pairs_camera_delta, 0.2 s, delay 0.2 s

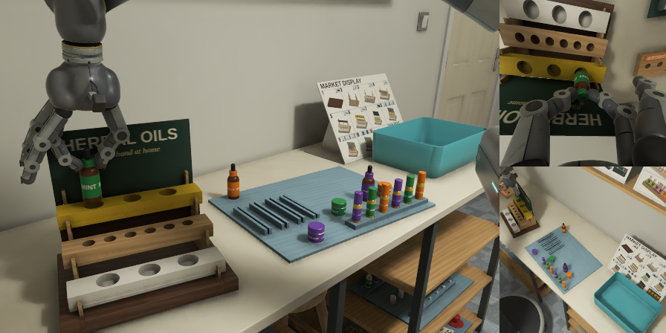R -290 -14 727, -14 88 45, -86 11 -49, 16, tips 0 -21 175, 30 97 176, 0 18 177, -30 95 176. Base. Camera 475, 0 -94 -34

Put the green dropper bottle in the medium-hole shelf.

position x=+0 y=+6 z=+1 rotation rx=-0.1 ry=+0.2 rz=-0.5 grip=-15 thumb thumb_x=+0 thumb_y=+11 thumb_z=-4 index index_x=+0 index_y=+0 index_z=+0 middle middle_x=+0 middle_y=-16 middle_z=-6 ring ring_x=+0 ring_y=+0 ring_z=+0 | base forward=+0 left=+0 turn_left=+0.0
